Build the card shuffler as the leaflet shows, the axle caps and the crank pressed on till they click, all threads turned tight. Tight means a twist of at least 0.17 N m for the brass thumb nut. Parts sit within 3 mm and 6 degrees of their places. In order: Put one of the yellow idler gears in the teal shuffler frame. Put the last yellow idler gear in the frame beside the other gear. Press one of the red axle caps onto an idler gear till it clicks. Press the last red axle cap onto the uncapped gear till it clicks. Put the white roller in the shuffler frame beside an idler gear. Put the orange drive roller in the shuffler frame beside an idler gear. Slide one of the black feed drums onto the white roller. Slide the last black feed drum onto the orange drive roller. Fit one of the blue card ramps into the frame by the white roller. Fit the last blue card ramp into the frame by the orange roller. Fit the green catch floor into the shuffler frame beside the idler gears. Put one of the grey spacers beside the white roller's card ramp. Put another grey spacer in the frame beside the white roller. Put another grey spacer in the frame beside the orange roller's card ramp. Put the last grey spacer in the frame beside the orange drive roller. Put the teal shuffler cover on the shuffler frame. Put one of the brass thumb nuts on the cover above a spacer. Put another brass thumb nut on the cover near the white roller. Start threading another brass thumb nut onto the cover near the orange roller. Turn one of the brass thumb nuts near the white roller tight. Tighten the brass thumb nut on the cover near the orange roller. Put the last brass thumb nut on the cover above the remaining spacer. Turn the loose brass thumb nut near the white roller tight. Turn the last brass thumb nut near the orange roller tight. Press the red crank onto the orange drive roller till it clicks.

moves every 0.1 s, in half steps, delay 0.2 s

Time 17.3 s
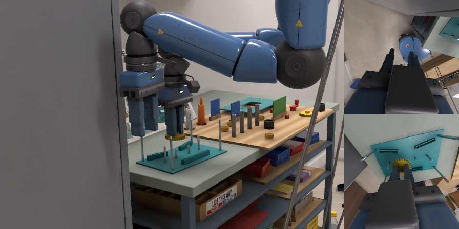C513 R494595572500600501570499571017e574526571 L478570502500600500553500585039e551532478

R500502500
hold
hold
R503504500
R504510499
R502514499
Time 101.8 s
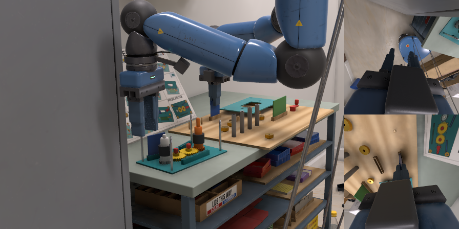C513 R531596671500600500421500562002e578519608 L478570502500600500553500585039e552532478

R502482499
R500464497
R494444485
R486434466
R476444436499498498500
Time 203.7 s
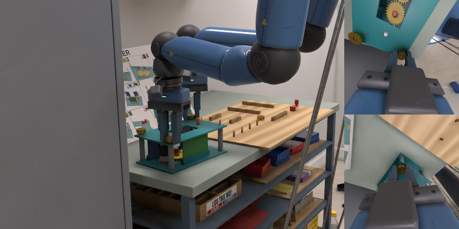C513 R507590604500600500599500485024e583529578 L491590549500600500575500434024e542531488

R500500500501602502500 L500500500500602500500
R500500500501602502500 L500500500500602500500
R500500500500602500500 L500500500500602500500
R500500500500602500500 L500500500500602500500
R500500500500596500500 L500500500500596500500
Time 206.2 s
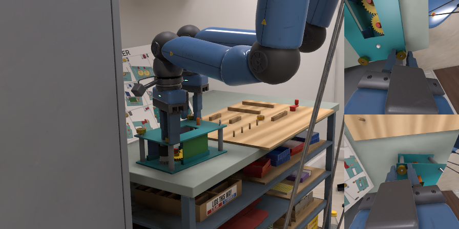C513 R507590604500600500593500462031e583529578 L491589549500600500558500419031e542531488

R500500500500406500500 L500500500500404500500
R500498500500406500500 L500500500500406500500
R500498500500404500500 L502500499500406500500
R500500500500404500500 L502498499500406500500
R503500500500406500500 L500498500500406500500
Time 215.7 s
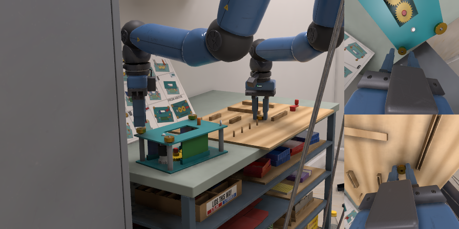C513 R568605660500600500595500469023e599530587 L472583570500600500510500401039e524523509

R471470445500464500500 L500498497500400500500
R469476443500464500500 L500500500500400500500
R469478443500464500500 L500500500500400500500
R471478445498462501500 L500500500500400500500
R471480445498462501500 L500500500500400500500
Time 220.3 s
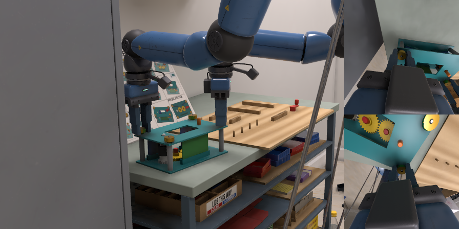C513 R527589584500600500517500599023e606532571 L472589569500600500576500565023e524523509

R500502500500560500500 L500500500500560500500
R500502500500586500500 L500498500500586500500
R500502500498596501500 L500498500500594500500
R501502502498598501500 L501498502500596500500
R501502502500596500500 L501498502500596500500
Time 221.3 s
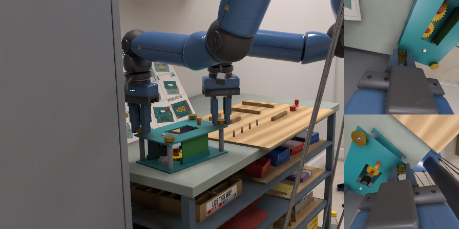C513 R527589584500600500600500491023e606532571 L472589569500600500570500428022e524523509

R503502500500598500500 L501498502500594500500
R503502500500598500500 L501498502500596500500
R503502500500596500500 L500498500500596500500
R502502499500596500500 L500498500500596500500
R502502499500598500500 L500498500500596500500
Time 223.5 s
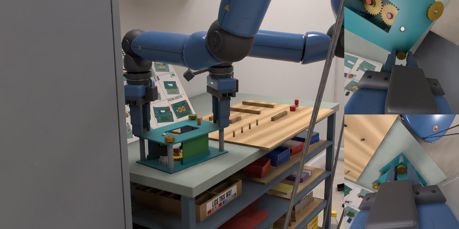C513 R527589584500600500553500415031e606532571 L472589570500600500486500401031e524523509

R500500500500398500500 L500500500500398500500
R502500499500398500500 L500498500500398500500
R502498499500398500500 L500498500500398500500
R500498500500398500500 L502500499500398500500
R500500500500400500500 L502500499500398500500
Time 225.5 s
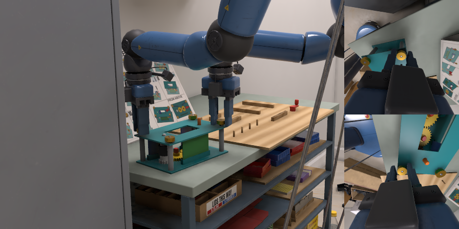C513 R527589584500600500403500522031e606532571 L472589570500600500440500580031e524523509

R500500500500398500500 L500498500500398500500
R500500500500398500500 L500498500500398500500
R500498500500398500500 L500500500500398500500
R500498500500398500500 L500500500500398500500
R500500500500398500500 L500500500500398500500
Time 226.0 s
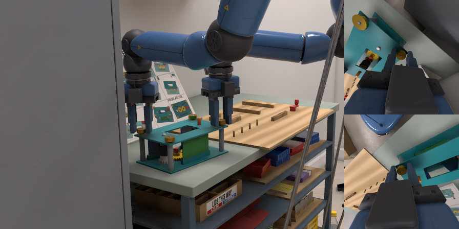C513 R527589584500600500421500439031e606532571 L472589570500600500400500504031e524523509

R500500500500422500500 L500500500498422501500
R500500500500464500500 L502500499498464501500
hold
hold
L500498500
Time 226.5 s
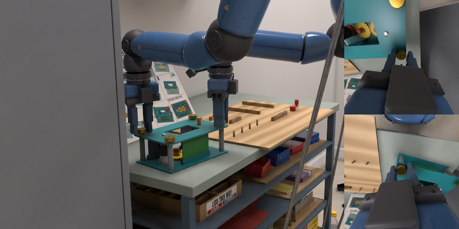C513 R527589584500600500465500406031e606532571 L472589570500600500413500451031e524523509

hold
hold
hold
L500498500
hold
hold
hold
R502500499500500500469 L500500500500498500469
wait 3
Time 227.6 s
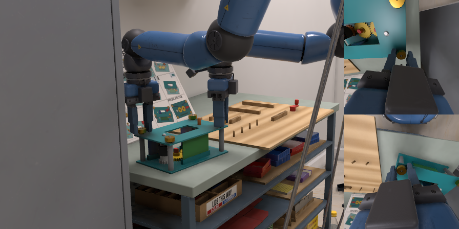C513 R527589584500600500465500406031e606532571 L472589570500600500413500450031e524523509

R500498500
hold
hold
R500500500
R500500500498524501500 L500502500500524500500
R500500500498564501500 L500502500500566500500
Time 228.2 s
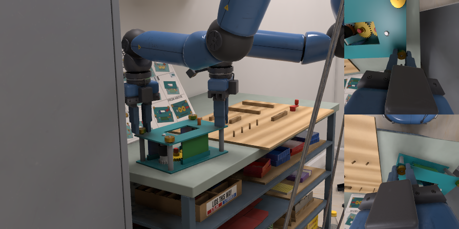C513 R527589584500600500463500407023e606532571 L472589570500600500412500453024e524523509

R500500500500592500500 L500502500502594499500
R500500500500602500500 L500502500502602499500
R500500500500602500500 L499502498500602500500
R501500502500602500500 L499502498500602500500
R501500502500602500500 L499502498500602500500
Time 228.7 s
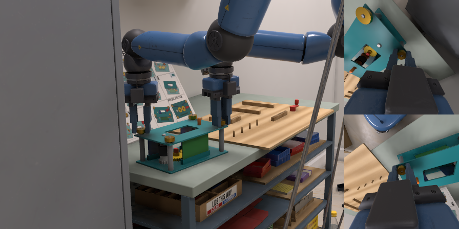C513 R527589584500600500408500462023e606532571 L472589570500600500405500530024e524523509

R501500502499602498500 L499502498500602500500
R500500500499602498500 L499502498500602500500
R500500500500602500500 L497502500500602500500
R500500500500602500500 L497500500500602500500
R500500500499602498500 L497500500500602500500
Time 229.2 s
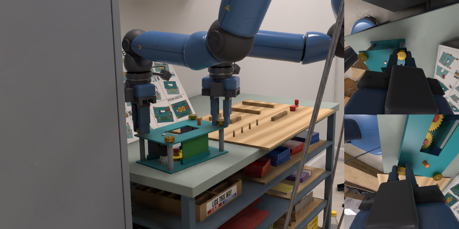C513 R527590584499600500417499555022e606532571 L472589570500600500472500596024e524523509

R500500500500602500500 L498500501500602500500
R500500500500602500500 L498500501500602500500
R500500500500602500500 L498500501500602500500
R500500500500602500500 L498500501500602500500
R500500500498602501500 L498500501500602500500
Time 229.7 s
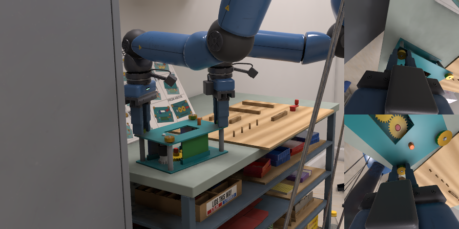C513 R527590584500600500500500600022e606532571 L472589569500600500564500577024e524523509

R500500500498602501500 L498500501500602500500
R501500502500602500500 L500500500500602500500
R501500502500602500500 L500500500500602500500
R501500502500602500500 L500500500500602500500
R501500502500602500500 L500500500500602500500
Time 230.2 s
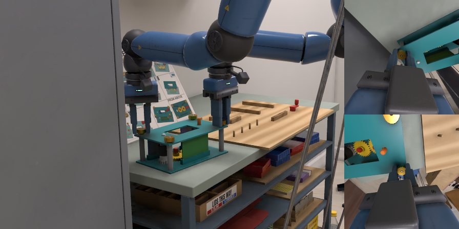C513 R527590584500600500583500556022e606532571 L472589569500600500599500489024e524523509

R501500502500602500500 L500500500500602500500
R501500502500602500500 L500500500500602500500
R501500502500602500500 L500500500500602500500
R501500502500602500500 L502500499500602500500
R501500502500602500500 L502500499500602500500
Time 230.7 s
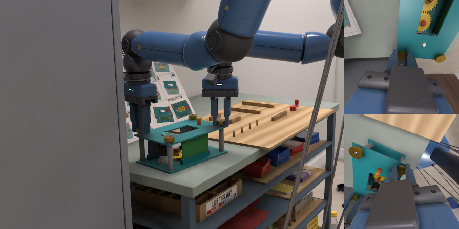C513 R527590584500600500592500462022e606532571 L472589570500600500546500411024e524523509

R500500500501602502500 L502500499500602500500
R500500500501602502500 L500500500500602500500
R500500500500602500500 L500500500500602500500
R500500500500578500500 L500500500500580500500
R500500500500538500500 L500500500500538500500
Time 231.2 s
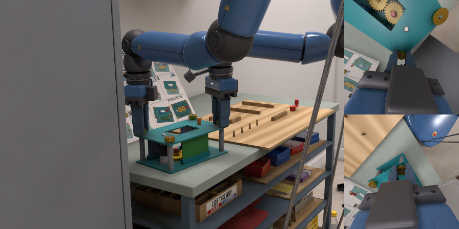C513 R527590584500600500520500402022e606532571 L472589570500600500452500412024e524523509

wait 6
L502502499
hold
hold
R502498499500500500510 L502502499500500500510
R500498500500500500509 L502502499500500500507
hold
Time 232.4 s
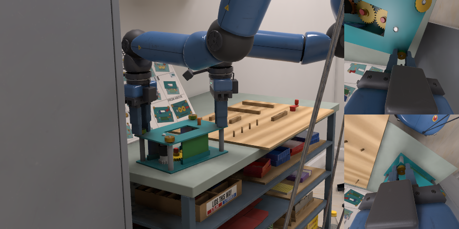C513 R527590584500600500503500400022e606532571 L472589570500600500438500422024e524523509

hold
R502500499
hold
R500500500500476500500 L500498500500476500500
R500500500500434500500 L500498500500434500500
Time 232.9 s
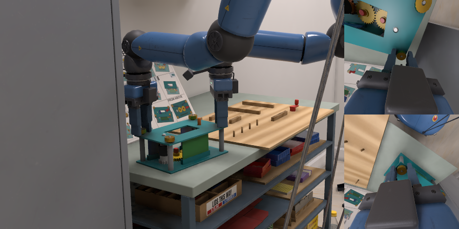C513 R527590584500600500503500400031e606532571 L472589569500600500438500421031e524523509

R500500500500408500500 L500500500500408500500
R500500500500400500500 L500500500500400500500
R500498500500398500500 L500498500500398500500
R500498500500398500500 L500498500500398500500
R500500500500398500500 L500500500500398500500
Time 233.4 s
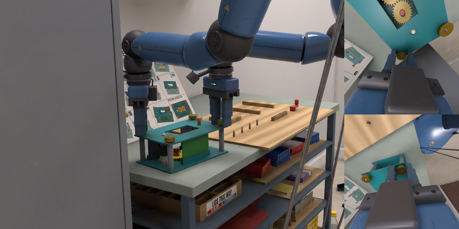C513 R527590584500600500575500434031e606532571 L472589570500600500515500401031e524523509

R500500500500398500500 L500500500500398500500
R502500499500398500500 L500500500500398500500
R502500499500398500500 L500500500500398500500
R500500500500398500500 L500500500499398498500
R500500500500398500500 L500498500499398498500
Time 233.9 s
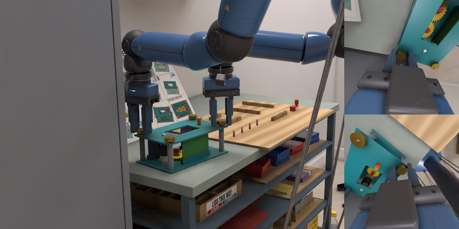C513 R527590584500600500597500526031e606532571 L472589570500600500591500458031e524523509

R500500500500398500500 L500498500500398500500
R500498500500398500500 L500500500500398500500
R500498500500398500500 L502500499500398500500
R500500500500398500500 L500500500500398500500
R500500500500398500500 L500500500500398500500
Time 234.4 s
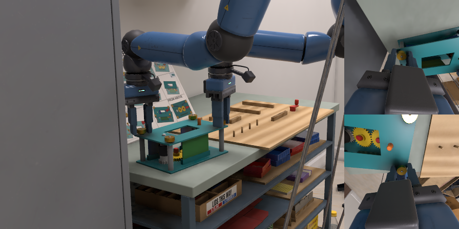C513 R527590584500600500532500595031e606532571 L472589570500600500585500552031e524523509

R500500500502398499500 L500498500500398500500
R500500500502398499500 L502500499500400500500
R500498500500398500500 L502500499500398500500
R502498499500398500500 L500500500500398500500
R502500499500398500500 L500498500500398500500
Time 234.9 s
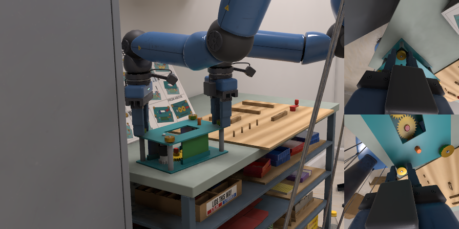C513 R527590584500600500439500579031e606532571 L472589569500600500504500600031e524523509

R500500500500400500500 L500498500500398500500
R500500500500400500500 L500500500500398500500
R500500500500398500500 L500500500500398500500
R500500500500398500500 L500500500500398500500
R500498500500398500500 L500500500500398500500
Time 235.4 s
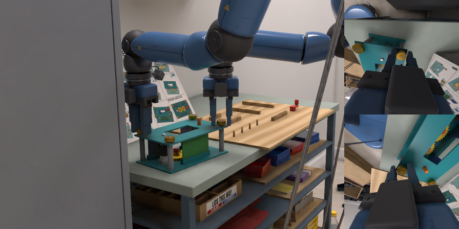C513 R527590584500600500400500493031e606532571 L472589570500600500419500559031e524523509

R500498500500398500500 L500500500500398500500
R500500500500398500500 L500498500500400500500
R500500500500398500500 L500498500500400500500
R500500500501422502500 L500500500500422500500
R500500500501464502500 L502500499500462500500
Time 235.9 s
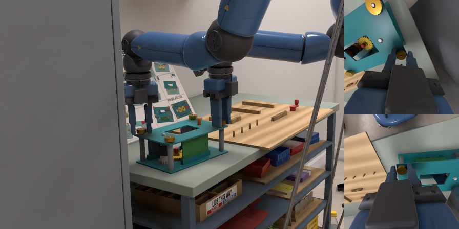C513 R527590584500600500450500413031e606532571 L472589570500600500406500466031e524523509

R502500499500490500500
hold
hold
R500498500500502500469 L500500500500500500469
hold
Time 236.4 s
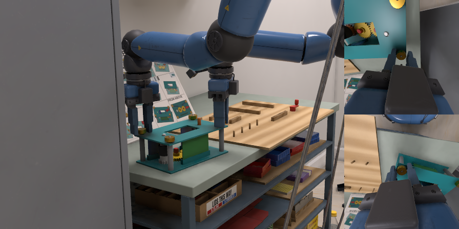C513 R527590584500600500466500406031e606532571 L472589569500600500413500451031e524523509

hold
R500500500
hold
hold
R500500500500524500500 L500500500500524500500
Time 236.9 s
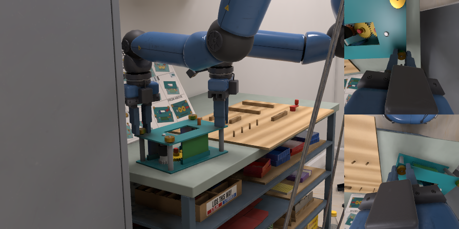C513 R527590584500600500465500406024e606532571 L472589569500600500413500450022e524523509

R500500500500564500500 L500500500500566500500
R500500500500592500500 L500500500500594500500
R500500500500602500500 L500500500500600500500
R500500500500602500500 L500500500500602500500
R500500500500602500500 L500498500500602500500
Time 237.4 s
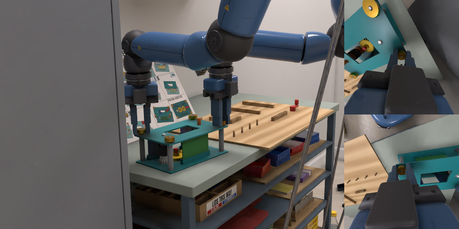C513 R527590584500600500417500444024e606532571 L472589569500600500401500511022e524523509

R501500502500602500500 L500498500500602500500
R501500502500602500500 L500498500500602500500
R501500502500602500500 L500498500500602500500
R501500502500602500500 L500498500500602500500
R503500500500604500500 L500498500500602500500
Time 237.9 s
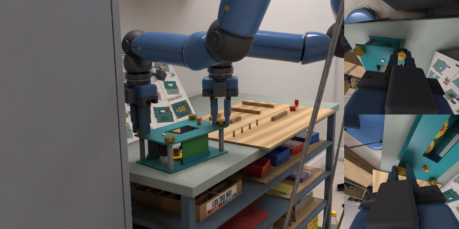C513 R527590584500600500407500538024e606532571 L472589569500600500454500589022e524523509

R503500500500604500500 L500498500500602500500
R503500500500602500500 L500498500500602500500
R503500500500602500500 L500498500500602500500
R502500499500602500500 L500498500500602500500
R502500499500602500500 L500498500500602500500
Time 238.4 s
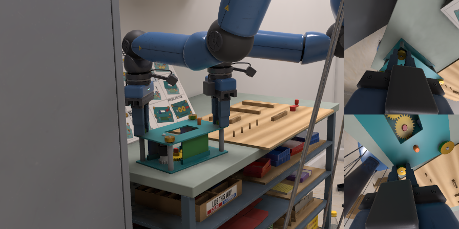C513 R527590584500600500481500598024e606532571 L472589569500600500548500588022e524523509

R502500499500602500500 L500498500500602500500
R502500499500602500500 L500498500500602500500
R502500499500602500500 L500498500499602498500
R502500499500602500500 L500498500499604498500
R502500499500602500500 L500498500500604500500
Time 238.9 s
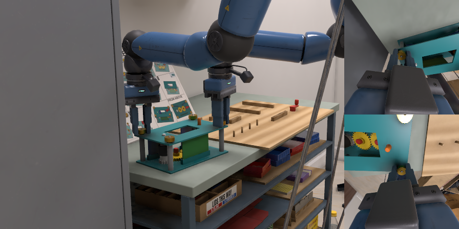C513 R527590584500600500571500570024e606532571 L472589570500600500600500509022e524523509

R500498500500602500500 L500498500502602499500
R500498500500602500500 L500498500502602499500
R500498500500602500500 L500498500500602500500
R500498500500602500500 L500498500500602500500
R500498500500602500500 L500498500500602500500
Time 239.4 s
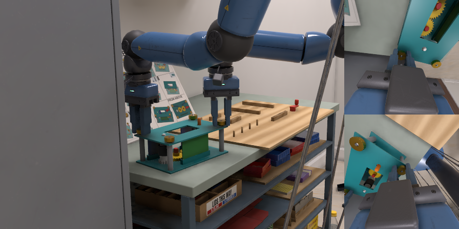C513 R527590584500600500598500480024e606532571 L472589570500600500562500422022e524523509

R500498500500602500500 L502498499500602500500
R500498500500602500500 L502498499500602500500
R500498500500602500500 L502498499500602500500
R500498500500602500500 L502498499500602500500
R500498500500580500500 L502498499500580500500
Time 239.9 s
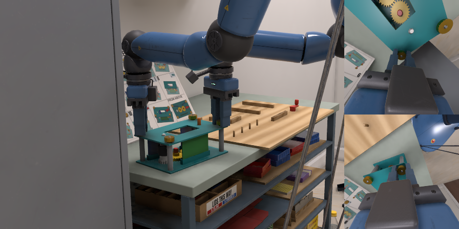C513 R527590584500600500538500407024e606532571 L472589570500600500469500405022e524523509

R500498500500538500500 L500498500500538500500
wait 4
L502496499
hold
hold
R502498499500500500510 L500496500500500500510
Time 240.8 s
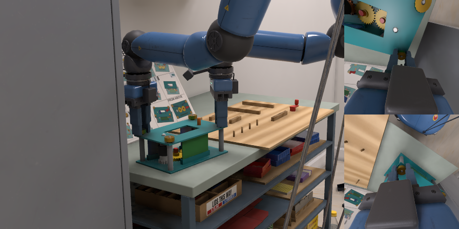C513 R527590584500600500502500400024e606532571 L472589570500600500437500422022e524523509

R502498499500500500507 L500496500500500500509
hold
hold
R500500500500492500500 L502500499500492500500
R500500500500454500500 L502500499500454500500
R500500500500414500500 L500500500500414500500
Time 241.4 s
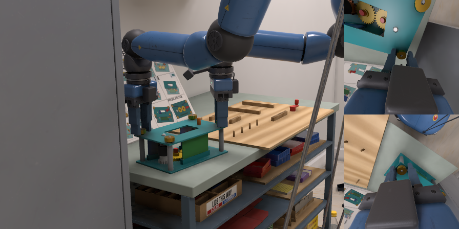C513 R527590584500600500503500400031e606532571 L472589570500600500438500421031e524523509

R500500500500398500500 L500500500500398500500
R500500500500394500500 L500500500500394500500
R502500499500394500500 L500500500500394500500
R502498499500394500500 L500498500500394500500
R500498500500394500500 L502498499500392500500
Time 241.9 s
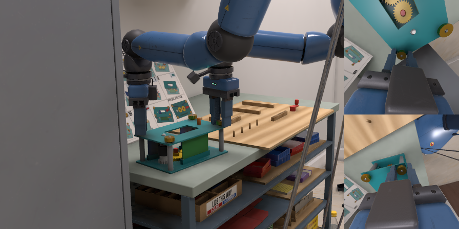C513 R527590584500600500577500436031e606532571 L472589570500600500518500402031e524523509

R500500500500394500500 L502500499500394500500
R500500500500394500500 L500500500500394500500
R500500500500394500500 L500500500500394500500
R500500500500394500500 L500500500500394500500
R500500500502394499500 L500500500500394500500
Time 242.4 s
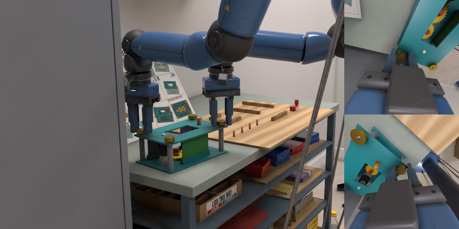C513 R527590584500600500595500532031e606532571 L472589570500600500593500464031e524523509

R500498500502394499500 L500498500500394500500
R500498500500394500500 L500498500500394500500
R500500500500394500500 L500500500500394500500
R502500499500394500500 L500500500500394500500
R502500499500392500500 L500498500500392500500
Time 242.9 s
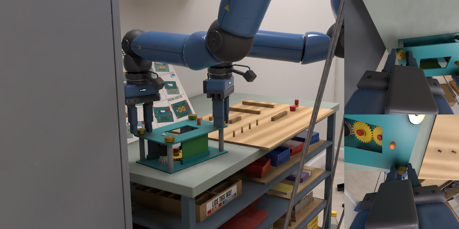C513 R527590584500600500522500598031e606532571 L472589570500600500579500561031e524523509

R500500500500392500500 L500498500500392500500
R500498500500394500500 L502500499500394500500
R500498500500394500500 L502500499500394500500
R500500500500394500500 L500500500500394500500
R500500500500394500500 L500500500500394500500
